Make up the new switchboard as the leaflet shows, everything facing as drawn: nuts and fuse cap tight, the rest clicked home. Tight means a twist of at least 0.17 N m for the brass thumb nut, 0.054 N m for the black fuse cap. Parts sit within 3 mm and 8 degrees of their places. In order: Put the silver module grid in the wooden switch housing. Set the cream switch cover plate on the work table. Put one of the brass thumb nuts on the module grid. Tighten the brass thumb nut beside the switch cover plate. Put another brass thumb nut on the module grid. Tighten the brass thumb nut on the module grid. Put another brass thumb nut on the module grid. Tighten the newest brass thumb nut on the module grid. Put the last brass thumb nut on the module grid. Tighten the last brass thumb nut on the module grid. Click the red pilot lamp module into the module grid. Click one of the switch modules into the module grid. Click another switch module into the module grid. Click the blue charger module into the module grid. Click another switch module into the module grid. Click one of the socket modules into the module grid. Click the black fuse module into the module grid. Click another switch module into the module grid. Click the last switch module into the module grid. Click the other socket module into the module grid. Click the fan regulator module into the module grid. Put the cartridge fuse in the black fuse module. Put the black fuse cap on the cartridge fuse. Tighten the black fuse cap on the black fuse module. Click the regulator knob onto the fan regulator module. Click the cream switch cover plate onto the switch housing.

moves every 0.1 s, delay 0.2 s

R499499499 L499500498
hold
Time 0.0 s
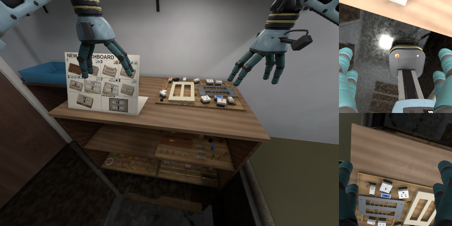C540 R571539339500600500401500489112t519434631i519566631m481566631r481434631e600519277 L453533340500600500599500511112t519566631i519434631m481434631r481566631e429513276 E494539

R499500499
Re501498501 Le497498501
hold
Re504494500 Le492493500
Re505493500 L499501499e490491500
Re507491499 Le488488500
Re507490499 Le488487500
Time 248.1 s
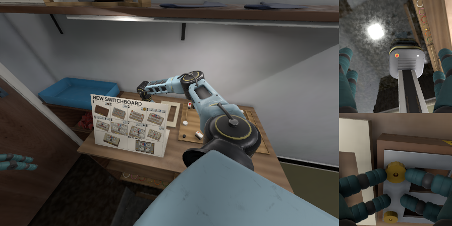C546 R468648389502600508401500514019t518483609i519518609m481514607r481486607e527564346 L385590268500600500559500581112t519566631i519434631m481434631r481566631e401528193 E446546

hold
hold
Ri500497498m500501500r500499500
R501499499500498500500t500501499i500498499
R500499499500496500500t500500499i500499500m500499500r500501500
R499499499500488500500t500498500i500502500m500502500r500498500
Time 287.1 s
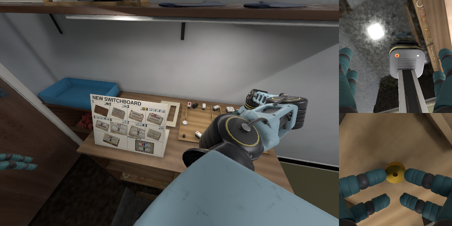C546 R621651371496600497556500417019t518482609i519517609m481513608r481485607e592564310 L385590268500600500559500581112t519566631i519434631m481434631r481566631e400528193 E446546

R500484499
hold
hold
hold
hold
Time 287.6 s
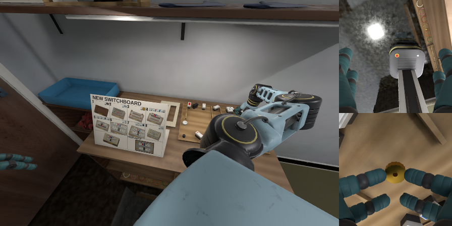C546 R621643371496600497556500417019t518482609i519517609m481513608r481485607e594560307 L385590268500600500559500581112t519566631i519434631m481434631r481566631e400529193 E446546

B504501504
B515504515
B529508529
B539511539
B540512540
B533510533
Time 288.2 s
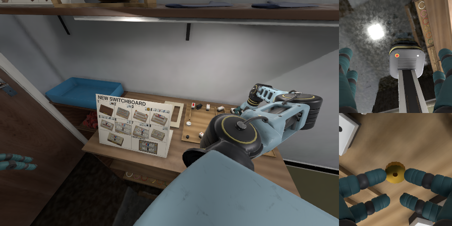C546 R619644371495600498556501417019t518482609i519517609m481513608r481485607e591560308 L384589268499600500559500581112t519566631i519434631m481434631r481566631e397529194 E446546

B519506519
B511502512
B517502517
B530504530
B539506539
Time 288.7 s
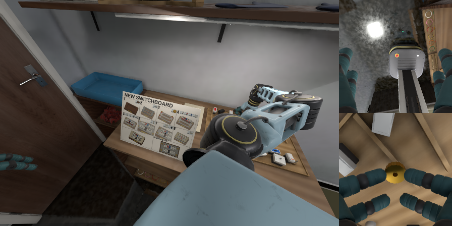C546 R622643370496600497556500417019t518482609i519517609m481513608r481485607e596560307 L386590267500600500559500581112t519566631i519434631m481434631r481566631e402528192 E446546

B540506539
B532505531
B517503516
hold
hold
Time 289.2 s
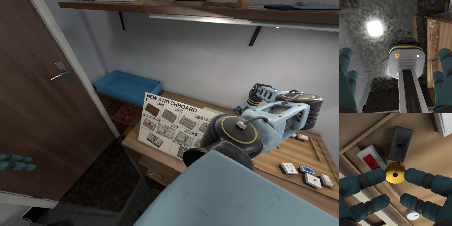C547 R622643370497600497556499417019t518482609i519517609m481513608r481485607e597560305 L385591267501600499559500581112t519566631i519434631m481434631r481566631e403528191 E446546

hold
hold
hold
hold
hold
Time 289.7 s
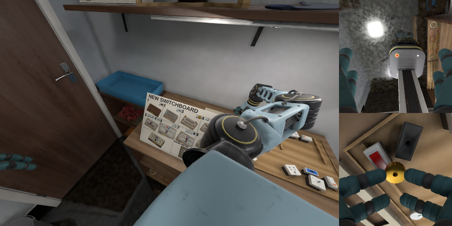C546 R620643371496600497556500417019t518482609i519517609m481513608r481485607e593560307 L385590268500600500558500581112t519566631i519434631m481434631r481566631e400529193 E446546

hold
hold
hold
hold
hold
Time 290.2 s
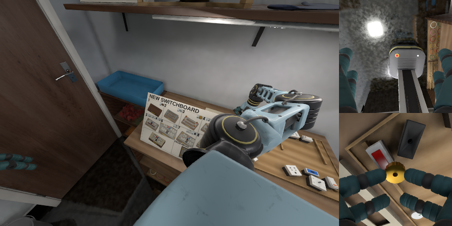C546 R621643371496600497556500417019t518482609i519517609m481513608r481485607e594560307 L385590268500600500559500581112t519566631i519434631m481434631r481566631e400528193 E446546

hold
R495499501
R488498505
R479498509
R472497512
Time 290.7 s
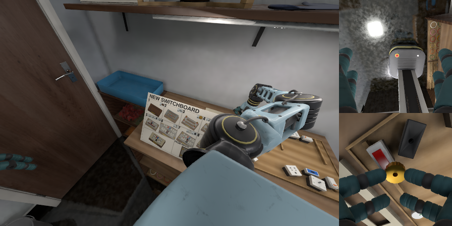C546 R620643371496600497556500417019t518482609i519517609m481513608r481485607e594560307 L385590268500600500559500581112t519566631i519434631m481434631r481566631e400529193 E446546

R465497515
R460497518
R457497520
R456497520e492499514
R456496520e491499515
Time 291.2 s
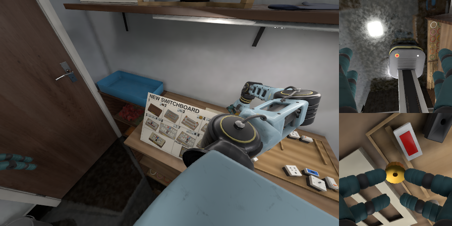C546 R609643376496600497556500417019t518482609i519517609m481513608r481485607e593558309 L385590268500600500559500581112t519566631i519434631m481434631r481566631e400529193 E446546

R455496520e490501516
R455496520
R455497520
R455496520
R455496520
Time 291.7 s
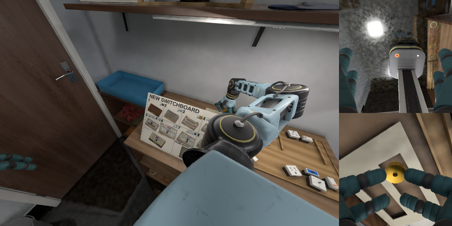C546 R592642385496600497556500417019t518482609i519517609m481513608r481485607e589558315 L385590268500600500559500581112t519566631i519434631m481434631r481566631e400528193 E446546

R455496520
R456497520
R456497520
R455497520
R455496520
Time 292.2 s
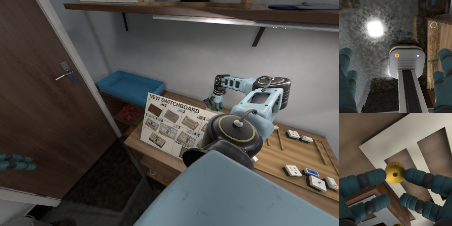C546 R574641393496600497556500417019t518482609i519517609m481513608r481485607e583557324 L385590268500600500559500581112t519566631i519434631m481434631r481566631e400528193 E446546

R455496520
R456496520
R455496519
R455496519
R455496519
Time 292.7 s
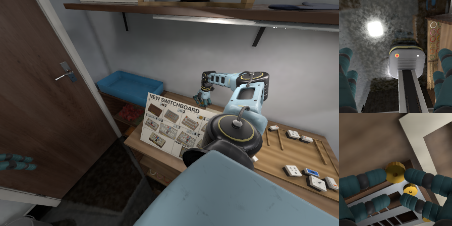C546 R555640403496600497556500417019t518482609i519517609m481513608r481485607e570558335 L385590268500600500559500581112t519566631i519434631m481434631r481566631e400528192 E446546

R455497519501500500500
R454496518
R453496515e458502516
R452496510
R452495505
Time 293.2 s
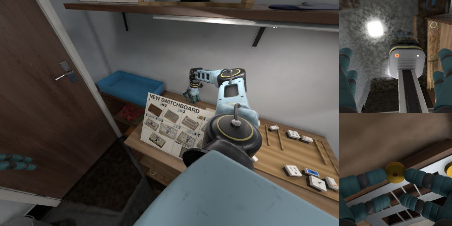C546 R539639410496600497556500417019t518482609i519517609m481513608r481485607e559559341 L385590268500600500559500581112t519566631i519434631m481434631r481566631e400528192 E446546

R452495499
R453495492
R454496485
R456496478
R460496472
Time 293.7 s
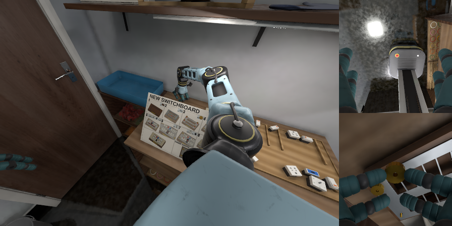C546 R520638413496600497556500417019t518482609i519517609m481513608r481485607e547559345 L385590268500600500559500581112t519566631i519434631m481434631r481566631e401528192 E446546

R463495467
R467496463
R469496460
R471497459
R475502463
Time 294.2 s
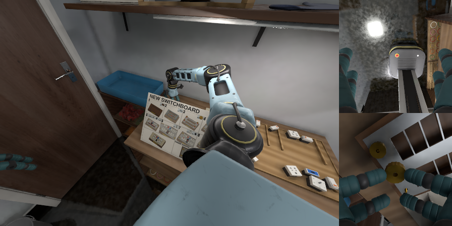C546 R504636403496600498556500417019t518482609i519517609m481513608r481485607e549556345 L385590268500600500559500581112t519566631i519434631m481434631r481566631e401528192 E446546

R480509469
R487515479
R493517488e492500503
R498513494500500500500
hold
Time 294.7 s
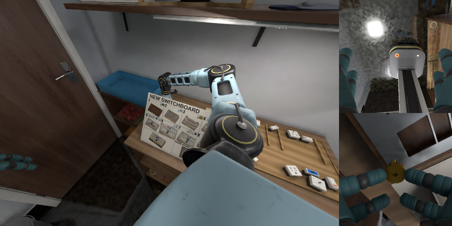C546 R494638390496600498556500417019t518482609i519517609m481513608r481485607e551556344 L385590268500600500559500581112t519566631i519434631m481434631r481566631e401528193 E446546

hold
hold
hold
R500503502499500500500
R499506504
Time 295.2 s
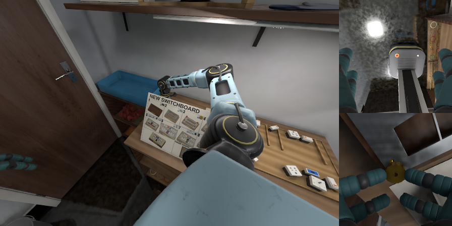C546 R494642389496600498556500417019t518482609i519517609m481513608r481485607e550556344 L385590268500600500559500581112t519566631i519434631m481434631r481566631e401528192 E446546

R499508504
R499508502
R500507500
R500505499
R500504498
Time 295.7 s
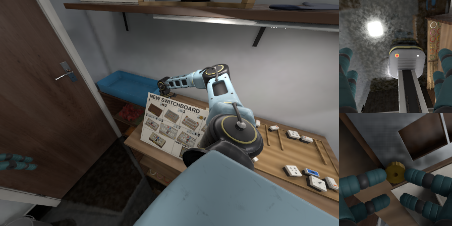C546 R494645390496600496556499417019t518482609i519517609m481513608r481485607e548557345 L385590268500600500559500581112t519566631i519434631m481434631r481566631e401528192 E446546

R501504498
hold
hold
hold
hold
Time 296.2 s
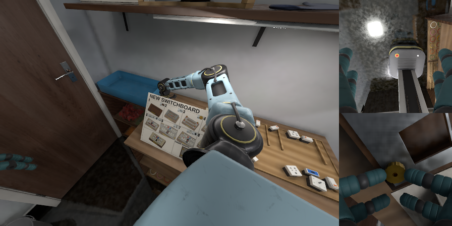C546 R493647390496600497556499417019t518482609i519517609m481513608r481485607e547558345 L385590268500600500559500581112t519566631i519434631m481434631r481566631e401528192 E446546

R499499500500511500500
R499499502500523500500
R498499505500540500500
R498499507500553500500
R499499508501562500500
R501500509501566500500
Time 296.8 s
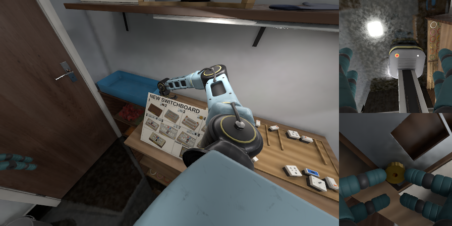C546 R493647391496600498532499405019t518482609i519517609m481513608r481485607e546558345 L385590268500600500559500581112t519566631i519434631m481434631r481566631e401528192 E446546

R503500509501567500500
R505499508501567500500e496497501
R506499507501567500500e494497502
R507499506501568500500
R509499505501568500500
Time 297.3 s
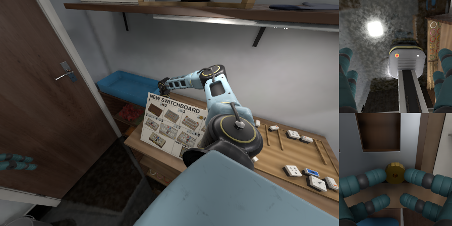C546 R494647395496600502446500416019t518482609i519517609m481513608r481485607e545558345 L385590268500600500559500581112t519566631i519434631m481434631r481566631e401528192 E446546

R510499503501568500500
R511499501501568500500
R511499499501566500500
R510499498501557500500
R508499497500545500500
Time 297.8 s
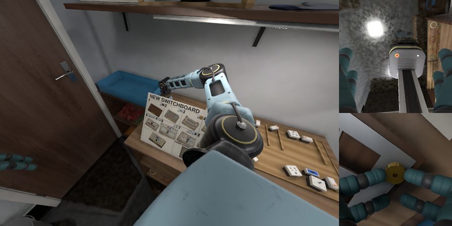C546 R497647397500600505400501493019t518482609i519517608m481513608r481485607e545557345 L385590268500600500559500581112t519566631i519434631m481434631r481566631e401528192 E446546

R505499497500529500500
hold
hold
hold
hold
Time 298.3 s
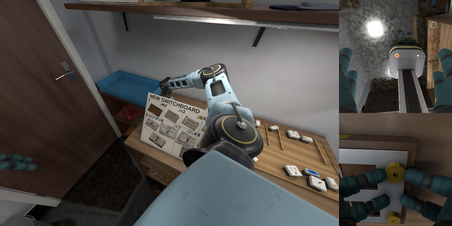C546 R500647397503600504409501542019t518483609i519517609m481513608r481485607e546557345 L385590268500600500559500581112t519566631i519434631m481434631r481566631e401528192 E446546

hold
R500499499500497500500t500501499i500498499m500499500
R499499499500493500500t500501500i500501500m500501500
R498499499500483500500t500498500i500502500m500502500r500498500
R496499500501472500500t500495500i500504500m500505500r500495500
R493499500501456501500t500493500i500506500m500509500r500493501
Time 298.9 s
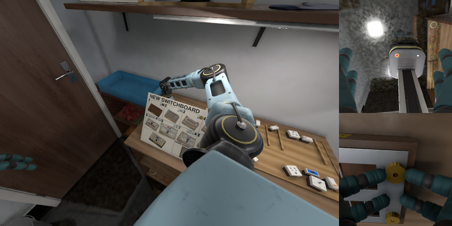C546 R499647397503600504407501536020t518482609i519519609m481513608r481485607e546557345 L385590268500600500559500581112t519566631i519434631m481434631r481566631e401528192 E446546

R490499499500442501500t500495500i500506500
R489499497500432500500t500498500i500502500m500506501r500496502
R489499495500427500500r500497501
R490499493501426500500r500498501
R491499491500425501500m500501500
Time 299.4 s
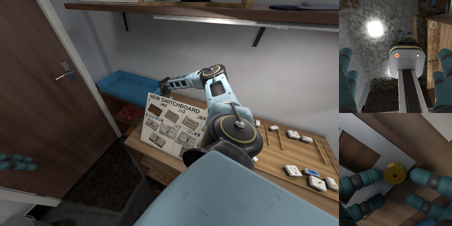C546 R496647397499600505404500472032t518476609i519524609m481522609r481478608e545558345 L385590268500600500559500581112t519566631i519434631m481434631r481566631e401528192 E446546

R493499489500425501500
R495499488500425501500
R498499487500425501500e501499500
R500499487500425501500
R502498487500425501500
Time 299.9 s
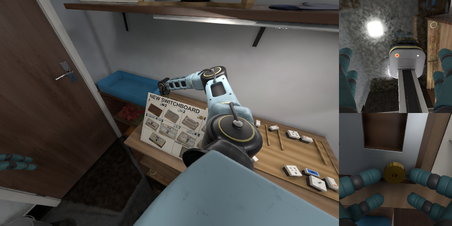C546 R493647393494600501485500401031t518476609i519523609m481523609r481477609e546559345 L385590268500600500559500581112t519566631i519434631m481434631r481566631e401528192 E446546

R504498487500425501500
R507499488500425500500
R509499490499425500500
R511499492499425500500
R511499495499426500500
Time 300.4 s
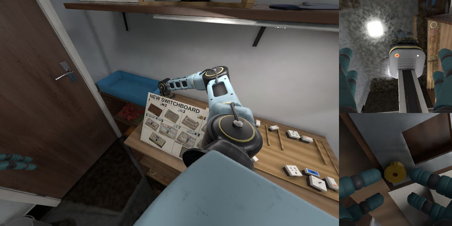C546 R494647389495600495570500428031t518476609i519523609m481523609r481477609e548559345 L385590268500600500559500581112t519566631i519434631m481434631r481566631e401528192 E446546

R512499497499426500500e499499500
R512499499499426500500e498497500
R512499501499425500500
R512499503499425500500
R510499506499425500500
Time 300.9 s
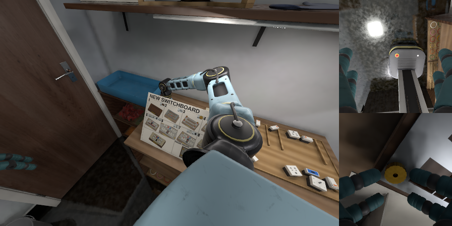C546 R499647388502600492598499522031t518476609i519523609m481523609r481477609e548559345 L385590268500600500559500581112t519566631i519434631m481434631r481566631e401528192 E446546

R509499508499425500500
R506499510500425500500
R504499510500425500500
R501499511500425500500
R499499510500427499500
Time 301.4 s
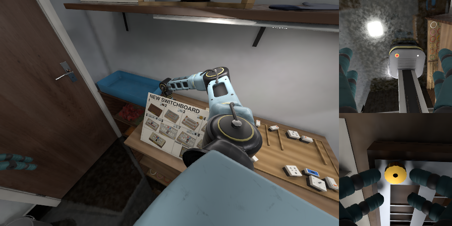C546 R502647391508600497531500595031t518476609i519523609m481523609r481477609e548559345 L385590268500600500559500581112t519566631i519434631m481434631r481566631e401528192 E446546

R498499509500437499500e494498502
R497499506500450500500
R498498504500468500500
hold
hold
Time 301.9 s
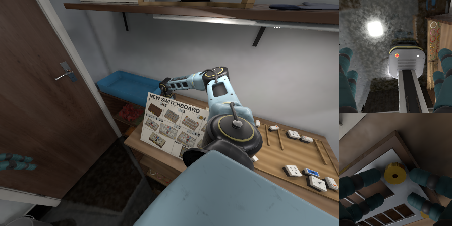C546 R502647395508600504447501585031t518476609i519523609m481523609r481477609e548559345 L385590268500600500559500581112t519566631i519434631m481434631r481566631e401528192 E446546

hold
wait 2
R500499498500501500500t500505500i500495500m500495500r500505500
R501499498500503500500
R501499498500504500500t500505500m500495500
R501499498501506500500m500498500
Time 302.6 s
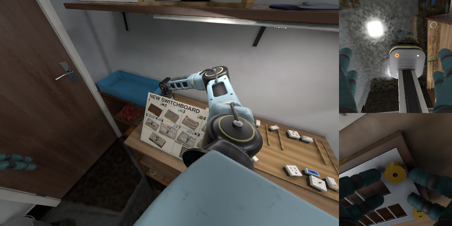C546 R501647396507600505439501580027t518478609i519522609m481521609r481479609e548559345 L385590268500600500559500581112t519566631i519434631m481434631r481566631e401528192 E446546

R501499496501514500500t500502498i500497498m500497498r500503498
R502499495501526500500t500504497i500493496m500494496r500506496
R503499492500543500500t500506496i500490494m500491494r500508495
R503499489500558500500
R501498487500568500500t500506497i500491495m500494497r500506497
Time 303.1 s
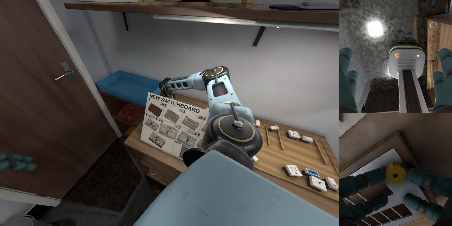C546 R502647395508600504451500587020t518482608i519519608m481517608r481483607e548559345 L385589268500600500559500581112t519566631i519434631m481434631r481566631e401528192 E446546

R499498486500573500500m500497500r500503500
R497498487500574500500t500506498i500492496m500499501r500501501
R495499488501574500500t500504498i500493496m500501502r500499502e497497501
R493499489501574500500t500503499i500494497m500503502r500497502e497498501
R491499491501574500500i500495498m500504502r500497502
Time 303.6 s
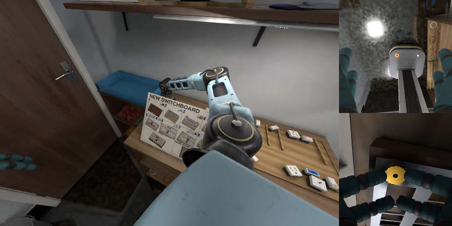C546 R502647391508600496536500593018t518483608i519517608m481509604r481491604e548559345 L385589268500600500559500581112t519566631i519434631m481434631r481566631e400528192 E446546

R490499493500574500500t500502499i500496498m500504502r500496502
R489499495500575500500t500502500i500496499m500503502
R489499497500575500500
R488499500500575500500t500502499i500496498
R489499502500574500500
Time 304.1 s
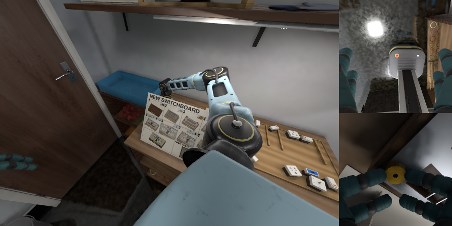C546 R498647388502600491598500519019t518483609i519518609m481513606r481487607e548559345 L385590268500600500559500581112t519566631i519434631m481434631r481566631e401528192 E446546

R490499505500574500500e496498501
R491499506500574500500
R493499508501575500500t500503499
R495499509501575500500i500495498m500499500r500501500
R497499510501574500500
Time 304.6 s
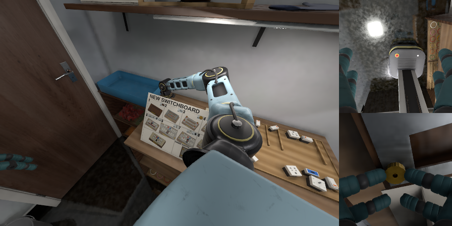C546 R493647390493600494559499420019t518482609i519517609m481513607r481486607e547559345 L385590268500600500559500581112t519566631i519434631m481434631r481566631e401528192 E446546

R500499510500574500500i500495497
R502499510500574500500
R505499510500575500500i500496498m500501500r500499500e496497501
R507499509501575500500i500497498e496496501
R509499507501575500500t500502499r500499501e497497501
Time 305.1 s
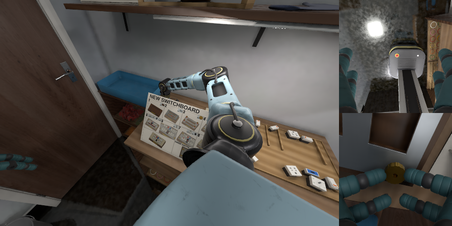C546 R493647394492600502472500404019t518482609i519517609m481513607r481487607e547559345 L385590268500600500559500581112t519566631i519434631m481434631r481566631e400528192 E446546

R511499505501574500500e496498502
R512499503501574500500
R512499501501573500500t500503499i500496498
R511499499501564500500
R509499498500551500500
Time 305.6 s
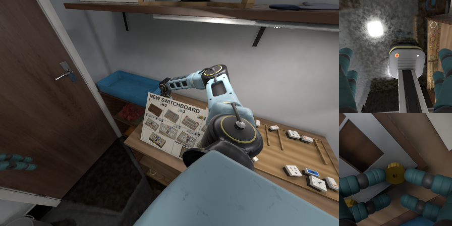C546 R496647397498600508404500473019t518482609i519518609m481514607r481486608e547557345 L385590268500600500559500581112t519566631i519434631m481434631r481566631e401528192 E446546

R505499498500532500500
R503499498t500502499
hold
hold
Ri500497498m500501500
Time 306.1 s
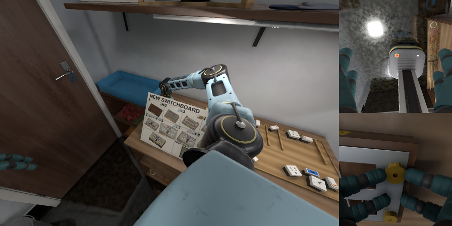C546 R499647397503600508407500538019t518483609i519518609m481514607r481486608e547557345 L385590268500600500559500581112t519566631i519434631m481434631r481566631e401528193 E446546

hold
R500499499500499500500t500501499i500498499
R500499499500496500500t500499500i500499500m500499500
R498499499500489500500t500498500i500502500m500502500r500498500
R497499500500479500500t500496500i500504500m500504500r500495500
R494499500500464500500t500494500i500506500m500508501r500492501
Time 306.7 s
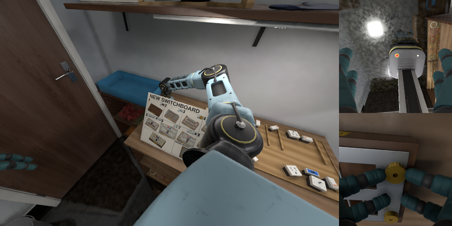C546 R499647397503600508407500536020t518482609i519518609m481514607r481486608e547557345 L385590268500600500559500581112t519566631i519434631m481434631r481566631e401528193 E446546

R492499499500448500500i500506500m500507501r500493501
R490498497500435500500t500498500i500503500m500506501r500495501
R489498495500429501500e498498501
R489499493500426501500i500499500m500502501e498498500
R490499492500425500500
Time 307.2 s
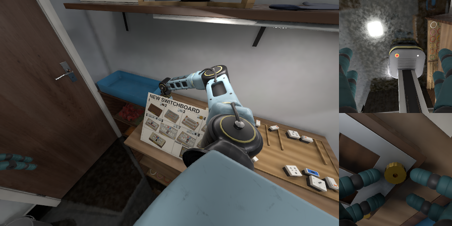C546 R496647397499600508403500477032t518476609i519524609m481522608r481478609e547558345 L385590268500600500559500581112t519566631i519434631m481434631r481566631e401528192 E446546

R492499490500425500500
R494499488500425500500
R497499487500425501500r500499500
R499499486500425501500
R502498487500425500500
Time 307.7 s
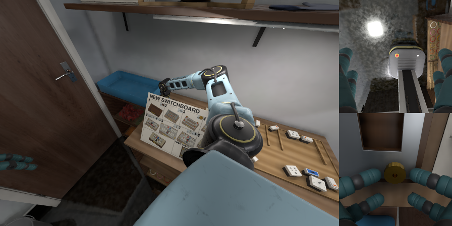C546 R493647394492600502469500405031t518476609i519523609m481523609r481477609e547558345 L385590268500600500559500581112t519566631i519434631m481434631r481566631e401528192 E446546

R504499487500425500500
R506499488500425500500
R508499489499425500500
R510499491499425500500e497500501
R511499494499425500500e497498500
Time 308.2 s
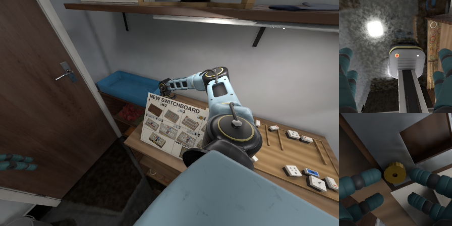C546 R494647389494600494565500424031t518476609i519523609m481523609r481477609e548559345 L385590268500600500559500581112t519566631i519434631m481434631r481566631e401528192 E446546

R512499496500425500500e497498501
R513499498500425500500
R512499501500425500500
R512499504499425500500
R511499506499426500500
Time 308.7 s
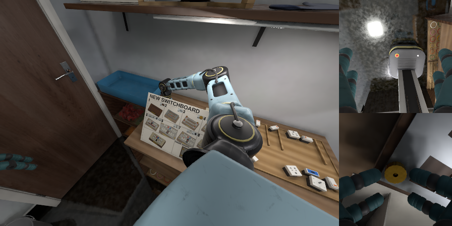C546 R498647388502600491599500517031t518476609i519523609m481523609r481477609e548559345 L385590268500600500559500581112t519566631i519434631m481434631r481566631e401528192 E446546

R509499507499425500500
R507499508500425500500
R504499510500425500500
R502499511500425500500e498498500
R500499511500425500500e495498502
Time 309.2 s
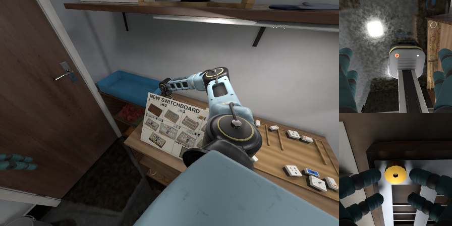C546 R502647391509600497527500596031t518476609i519523609m481523609r481477609e548560345 L385590268500600500559500581112t519566631i519434631m481434631r481566631e401528192 E446546

R498499510500431500500
R497499507500442500500
R497499505500459500500
R498499502500477500500
hold
